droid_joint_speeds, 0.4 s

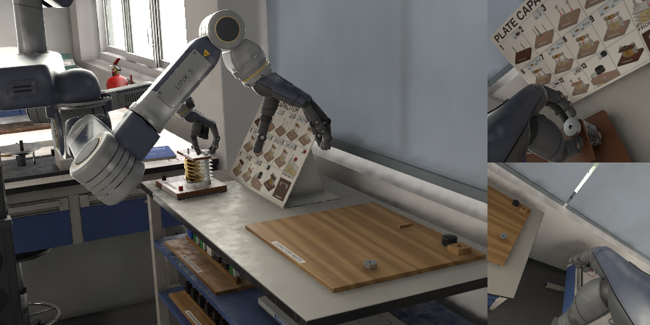R joints 90 91 -48 93 82 -96 14, 400 -490 360, 0 0 -100, 97 -26 0, 96, tips 15 -12 123, 21 106 124, 4 106 125, -13 107 122, -28 104 102. L joints 69 78 -78 69 70 -59 6, 578 486 137, -1 0 -100, -99 -14 1, 31, tips 16 -23 124, 24 -70 126, 6 -69 125, -10 -42 57, -22 -42 51. Torso joints 617. Base. Camera -169 -1663 651, 37 90 -24, 92 -39 -5

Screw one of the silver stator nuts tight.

[0.00, 0.00, 0.00, 0.00, 0.00, 0.00, 0.00, 0.00, 0.000, 0.000, 0.000, 0.000, 0.000, 0.000, 0.000, 0.000, 0.000, 0.000, 0.000, 0.000, 0.000, 0.000, 0.000, -0.32, 0.09, -0.16, 0.13, -0.96, -0.70, 2.24, 0.66, -0.003, -0.002, 0.000, 0.000, 0.000, 0.000, 0.000, -0.004, 0.003, 0.000, 0.003, 0.015, -0.001, 0.002, 0.009, -0.001, 0.000, 0.000, 0.000]
